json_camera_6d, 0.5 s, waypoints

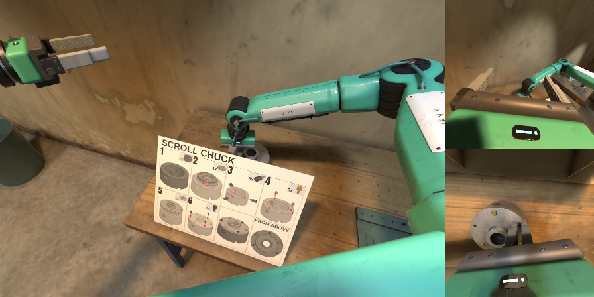R 49 30 762, 0 65 76, -100 -6 5, 9. L -247 -194 398, 80 -41 44, 60 51 -61, 110. Base. Camera 688, 0 -64 -76
{"right": {"position": [0.049, 0.030, 0.762], "rotation": [-0.074, 0.759, -0.647, -0.997, -0.055, 0.048], "gripper": 0.009}, "left": {"position": [-0.247, -0.194, 0.398], "rotation": [-0.026, -0.753, -0.658, 0.603, 0.513, -0.611], "gripper": 0.110}, "base": [0.000, 0.000, 0.000]}

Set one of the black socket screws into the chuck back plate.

{"right": {"position": [0.050, 0.030, 0.762], "rotation": [-0.945, 0.248, -0.211, -0.326, -0.723, 0.610], "gripper": 0.000}, "left": {"position": [-0.247, -0.194, 0.398], "rotation": [-0.025, -0.752, -0.658, 0.603, 0.513, -0.610], "gripper": 0.110}, "base": [0.000, 0.000, 0.000]}
